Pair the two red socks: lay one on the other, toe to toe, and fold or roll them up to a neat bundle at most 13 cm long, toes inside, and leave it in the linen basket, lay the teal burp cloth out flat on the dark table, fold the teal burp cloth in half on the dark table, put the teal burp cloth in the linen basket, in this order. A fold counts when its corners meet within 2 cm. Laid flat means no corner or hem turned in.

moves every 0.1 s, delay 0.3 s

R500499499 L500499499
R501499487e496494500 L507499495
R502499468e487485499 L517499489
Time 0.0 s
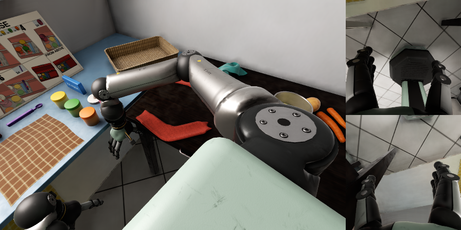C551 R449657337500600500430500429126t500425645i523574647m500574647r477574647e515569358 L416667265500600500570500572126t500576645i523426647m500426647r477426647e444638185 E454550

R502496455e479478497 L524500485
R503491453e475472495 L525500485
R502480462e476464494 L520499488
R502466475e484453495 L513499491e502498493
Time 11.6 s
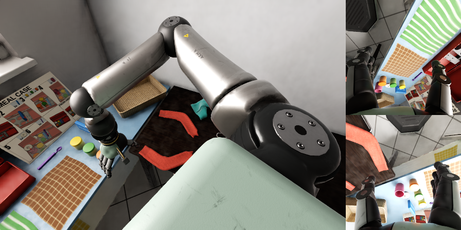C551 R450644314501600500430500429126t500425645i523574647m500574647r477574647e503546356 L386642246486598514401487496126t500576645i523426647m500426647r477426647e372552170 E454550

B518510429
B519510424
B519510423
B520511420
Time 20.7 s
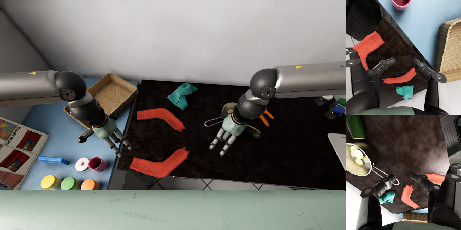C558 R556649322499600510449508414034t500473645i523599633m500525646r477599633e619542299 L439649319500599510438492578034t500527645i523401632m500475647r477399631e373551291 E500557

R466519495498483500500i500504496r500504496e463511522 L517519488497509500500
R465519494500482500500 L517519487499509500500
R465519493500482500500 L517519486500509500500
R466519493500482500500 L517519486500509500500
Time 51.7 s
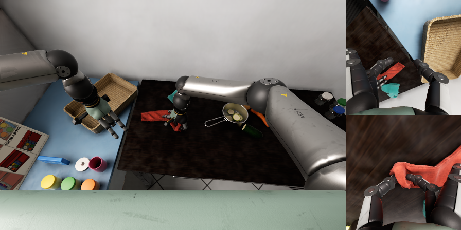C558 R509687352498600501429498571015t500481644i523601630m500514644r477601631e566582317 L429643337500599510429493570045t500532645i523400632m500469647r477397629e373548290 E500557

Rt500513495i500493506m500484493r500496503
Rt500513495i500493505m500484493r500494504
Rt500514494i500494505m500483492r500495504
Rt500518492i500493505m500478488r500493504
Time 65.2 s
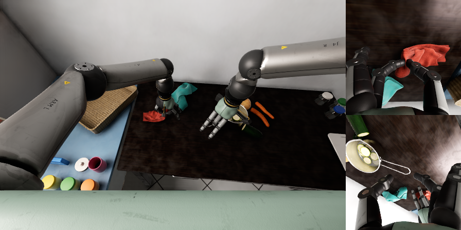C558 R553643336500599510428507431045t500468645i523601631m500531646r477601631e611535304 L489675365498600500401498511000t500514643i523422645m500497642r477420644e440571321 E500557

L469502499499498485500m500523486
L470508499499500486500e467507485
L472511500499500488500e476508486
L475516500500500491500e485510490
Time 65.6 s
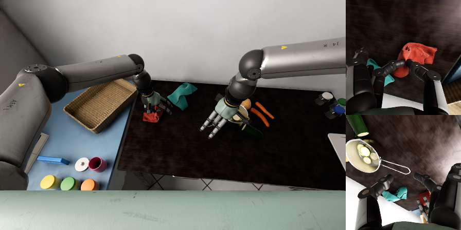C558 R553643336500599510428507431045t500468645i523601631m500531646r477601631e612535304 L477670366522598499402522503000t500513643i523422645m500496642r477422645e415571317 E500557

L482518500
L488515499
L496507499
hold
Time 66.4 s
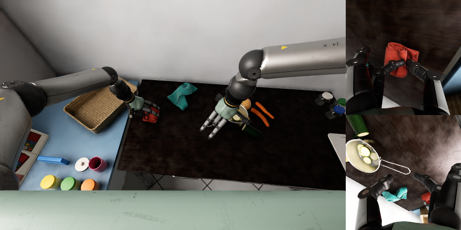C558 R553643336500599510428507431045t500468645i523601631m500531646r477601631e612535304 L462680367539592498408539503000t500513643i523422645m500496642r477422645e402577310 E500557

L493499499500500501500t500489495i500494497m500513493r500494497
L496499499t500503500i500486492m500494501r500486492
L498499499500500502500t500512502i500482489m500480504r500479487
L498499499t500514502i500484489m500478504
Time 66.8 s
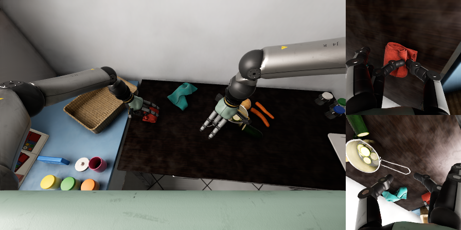C558 R553643336500599510428507431045t500468645i523601631m500531646r477601631e612535304 L461680367539592499408539503000t500513643i523422645m500496642r477422645e401577309 E500557

L498499499500500502500i500488491r500489491
L497499499500500502500m500493501
L498498499500500502500t500502500i500496497
L498498499500500502500t500501500
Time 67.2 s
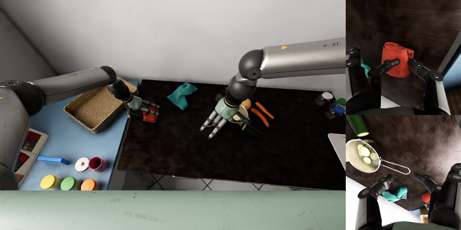C558 R553643336501599510428507431045t500468645i523601631m500531646r477601631e612535304 L459680367537593498407537503022t500521644i523405635m500481646r477402633e401576309 E500557

L498499499501500502500
L496499499501500503500
L489499499500500509500
L483495499500500515500
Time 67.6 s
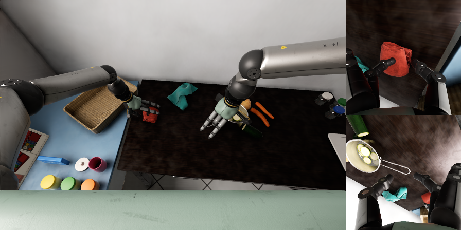C558 R553643336501599510428507431045t500468645i523601631m500531646r477601631e612535304 L458679367534594498406534503034t500527645i523397629m500475647r477398629e402575310 E500557

L487481499501500515500
L496467500501501513500t500502500m500498500
L505466499501504512500t500505500m500495500
L512474499501508510500t500508500m500492500
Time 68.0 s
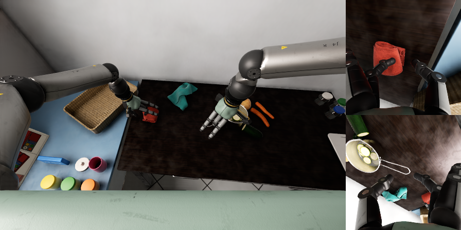C558 R553643336501599510428507431045t500468645i523601631m500531646r477601631e612535304 L454679367522598499402522503034t500527645i523397629m500475647r477398629e403573311 E500557

L516488500500513507500t500511500m500490500
L519499500500517504500t500512500m500489500
L519505500500518502500t500512500m500488500
L519506499500519502500t500512500m500488500
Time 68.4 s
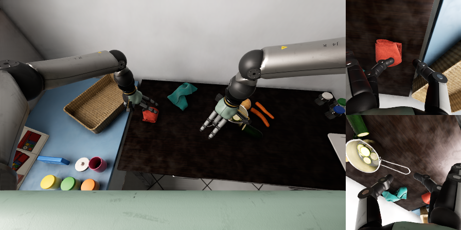C558 R553643336501599510428507431045t500468645i523601631m500531646r477601631e612535304 L454667367505600500401505510043t500531645i523397629m500470647r477398629e407565315 E500557

L519505499500518501500t500513500m500488500e522498506
L518504499500519500500t500513500m500489500e521497506
L511503500500526500500t500513500m500489500
L504500500500532500500t500513500m500489500
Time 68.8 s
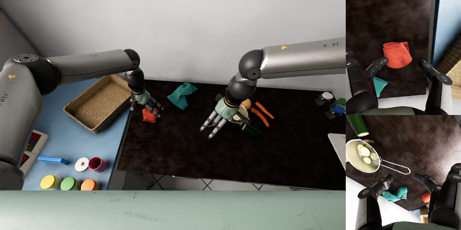C558 R553643336501599510428507431045t500468645i523601631m500531646r477601631e612535304 L462668367500600500407500536069t500544645i523397629m500457647r477398629e417564319 E500557

L500499499500535500500t500512500m500488500
L499499498500535500500
L499499499500534499500t500506499m500496499
L500499499500535499500
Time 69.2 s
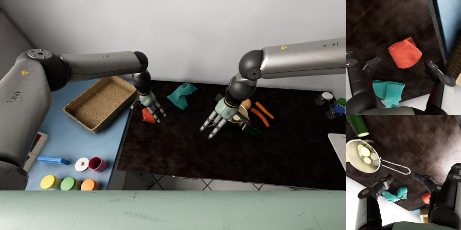C558 R553644336500599510428507431045t500468645i523601631m500531646r477601631e611535304 L467669368499600500427500568098t500559645i523397629m500443647r477398629e422562321 E500557

L500499499500535500500t500501500
L499499499500533500500
L499499499500520500500
hold
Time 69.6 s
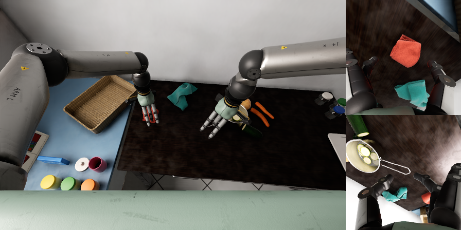C558 R553643336500599510428507431045t500468645i523601631m500531646r477601631e612535304 L468669367500600500472500596114t500567645i523397629m500435647r477398629e423559321 E500557

hold
hold
L501513501e511508501
L502527504
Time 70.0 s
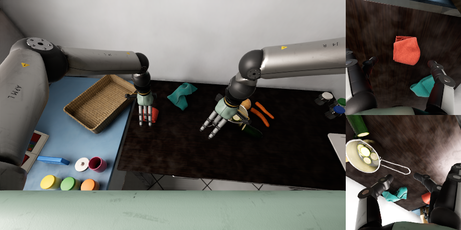C558 R553643336500599510428507431045t500468645i523601631m500531646r477601631e612535304 L467669367500600500504500600114t500567645i523397629m500435646r477398629e424556322 E500557

L503532505501500500500
L502530504
L501524501
L500517499
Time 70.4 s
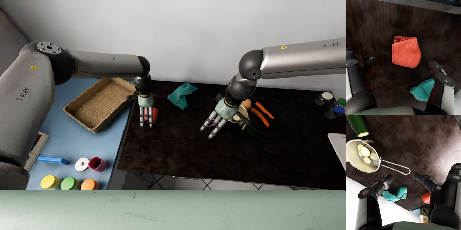C558 R553643336500599510428507431045t500468645i523601631m500531646r477601631e612535304 L468675369500600500503500600114t500567645i523397629m500435646r477398629e428560322 E500557

L499509499
hold
hold
Lt500498500m500503501
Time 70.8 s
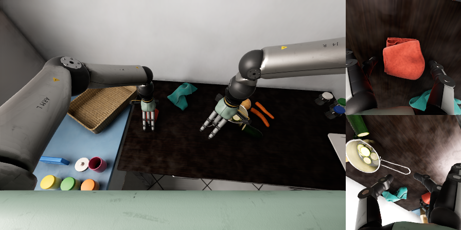C558 R553643336500599510428507431045t500468645i523601631m500531646r477601631e612535304 L469687370500600500503500600114t500567645i523397629m500435646r477398629e433568321 E500557

Lt500495500m500506501
Lt500491500m500510501
Lt500490499m500512500
Lt500492500m500512500
Lt500494500m500512500
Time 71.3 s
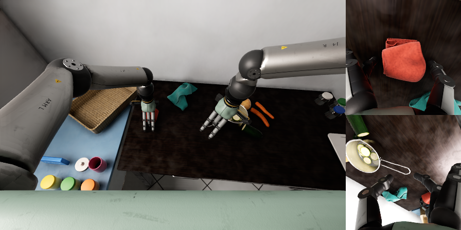C558 R553643336500599510428507431045t500468645i523601631m500531646r477601631e612535304 L469687370500600500503500600110t500564645i523397629m500436647r477398629e434569321 E500557

Lt500495500m500512500
Lt500494500m500513501
Lt500493500m500513501
Lt500492500m500513501
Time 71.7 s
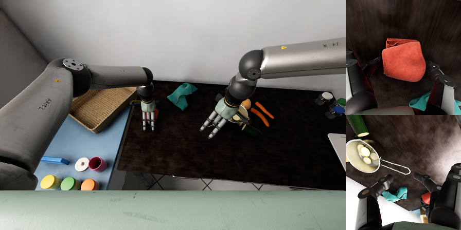C558 R553643336500599510428507431045t500468645i523601631m500531646r477601631e612535304 L469687370500600500503500600089t500555645i523397629m500448646r477398629e434569321 E500557

Lt500492500m500512500
Lt500492500m500512500
Lt500492500m500512500
Lt500492500m500512500
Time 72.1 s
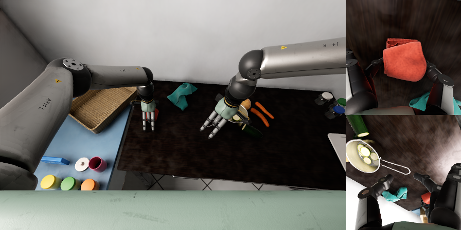C558 R553643337500599510428507431045t500468645i523601631m500531646r477601631e612535304 L469687370500600500503500600071t500548645i523397629m500459647r477398629e434569321 E500557

Lt500491500m500511500
Lt500490500m500506500
Lt500489500m500506500
Lt500496499m500508498r500500501
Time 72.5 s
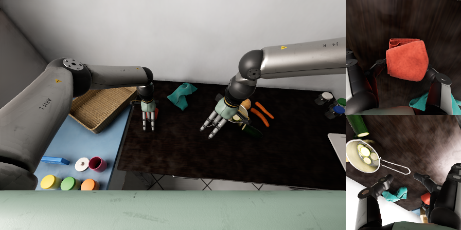C558 R553643337500599510428507431045t500468645i523601631m500531646r477601631e612535304 L469687370500600500503500600052t500539645i523397629m500469647r477398629e434569321 E500557

Lt500488496i500503502m500523493r500502502
Lt500480493i500506505m500534486r500506505
Li500506505m500526489r500506505
Lt500489497i500506505m500511497r500506505
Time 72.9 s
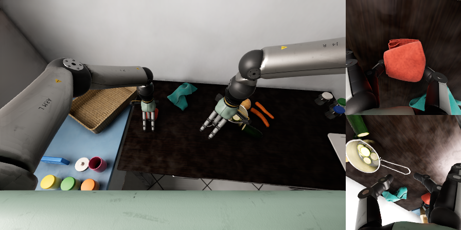C558 R553643337500599510428507431045t500468645i523601631m500531646r477601631e612535304 L469687370500600500503500600036t500530645i523398629m500476646r477397629e434569321 E500557

Lt500494500i500506505m500503502r500506505
Lt500497500i500507505m500500502r500507505
Lt500499501i500507504m500500502r500507504
Li500503502m500499501r500507504
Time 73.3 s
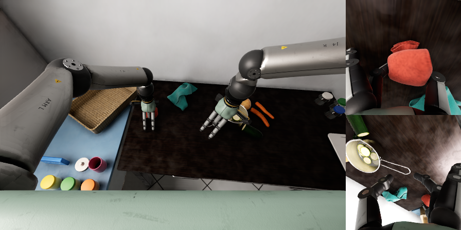C558 R553643336500599510428507431045t500468645i523601631m500531646r477601631e612535304 L469687370500600500503500600009t500520642i523405635m500493641r477404635e434569321 E500557

Lt500500501i500502501m500499501r500506503
Lm500499501r500501501
Lt500500501i500498498m500498501r500496498
Li500495496r500493496
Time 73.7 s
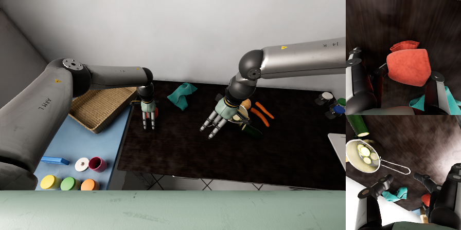C558 R553643336500599510428507431045t500468645i523601631m500531646r477601631e612535304 L469687370500600500503500600013t500521644i523411640m500490644r477413640e434569321 E500557

Li500493495m500499501r500493495
Li500493496m500499501r500493495
Lt500501500i500494496r500494496
Li500496497r500496497
L499499499r500498498
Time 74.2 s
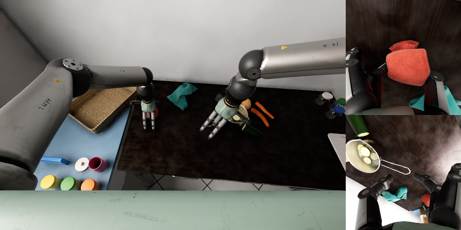C558 R553643336500599510428507431045t500468645i523601631m500531646r477601631e612535304 L469687370500600501503499600015t500521644i523408637m500488645r477408637e433569321 E500557

L499491499i500498498r500498498
L499483498r500495496
L499477499i500498499
L497475498
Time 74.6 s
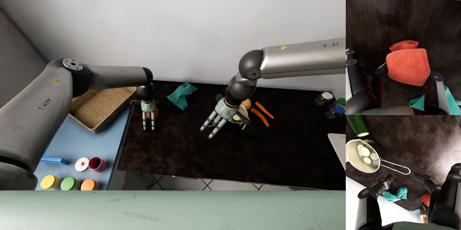C558 R553643336500599510428507431045t500468645i523601631m500531646r477601631e612535304 L469687370500600500503500600016t500522645i523402633m500488646r477404635e433569321 E500557

L493469499i500499499
L490463499
L489461499
L489461499
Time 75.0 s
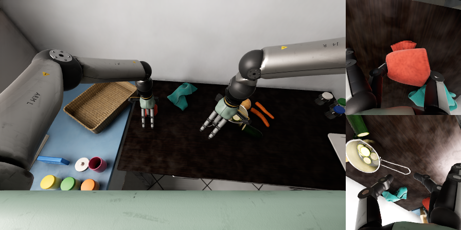C558 R553643336500599510428507431045t500468645i523601631m500531646r477601631e612535304 L468678370500600501503499600017t500522645i523400631m500487646r477400631e429563322 E500557

L489461499
L490464498e490477497
L494477498e496483499
L498492499
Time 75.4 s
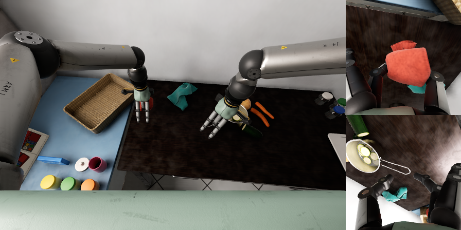C558 R553643336500599510428507431045t500468645i523601631m500531646r477601631e612535304 L464662370500600501503499600017t500522645i523400631m500487646r477399631e421551321 E500557

hold
hold
hold
hold
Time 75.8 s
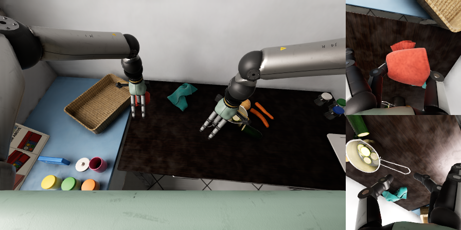C558 R553644337500599510428507431045t500468645i523601631m500531646r477601631e612536305 L461653370500600501503499600017t500522645i523399631m500487646r477399631e418545321 E500557

hold
hold
B505500497
B515500490
B526500483
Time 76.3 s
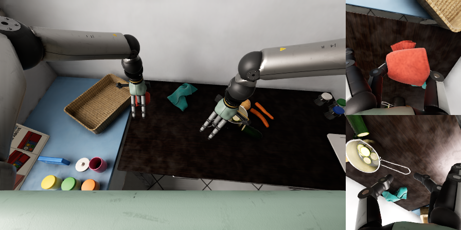C558 R553645336500599510428507431045t500468645i523601631m500531646r477601631e612536304 L461653370500600500503500600017t500522645i523399631m500487646r477399631e418545320 E500557

B535501478
B538501476
B534500479
B526500484
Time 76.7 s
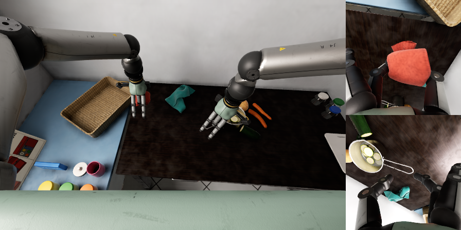C557 R553644338501599511428508431046t500468645i523601631m500531646r477601631e612536307 L462653371500600501503499600017t500522645i523399631m500487646r477399631e418546323 E500557

B513500492
hold
hold
hold
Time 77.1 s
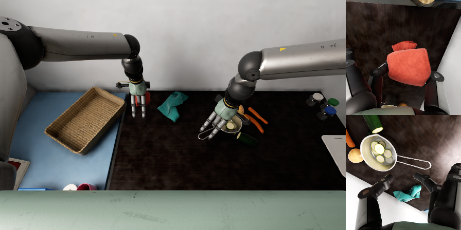C558 R553645335500600510428507431046t500468645i523601631m500531646r477601631e612535302 L461654369500600500503500600017t500522645i523399631m500487646r477399631e418545318 E500557

hold
hold
hold
hold
